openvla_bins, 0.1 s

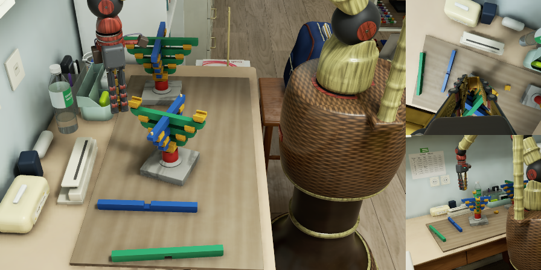R -228 -90 1225, -1 80 61, -33 -57 75, 29. Camera 955, 0 -79 -61

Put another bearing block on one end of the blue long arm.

138 120 131 128 117 120 2
